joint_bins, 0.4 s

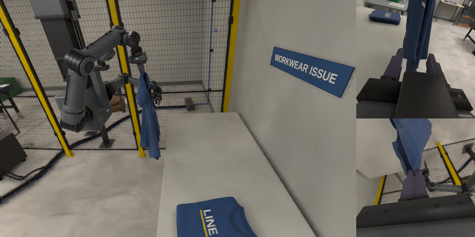R joints 157 6 -106 75 -71 70 90, 382 64 1442, 3 34 -94, -100 7 -1, 3. L joints 114 91 -128 101 -38 74 39, 390 350 1088, 1 -98 -17, -100 -1 1, 50. Torso joints 422. Base. Camera 644 -1037 1713, -4 87 -49, 100 2 -5

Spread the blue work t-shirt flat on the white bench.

128 128 128 128 128 128 128 0 128 128 128 128 128 128 128 137 128 128 128 128
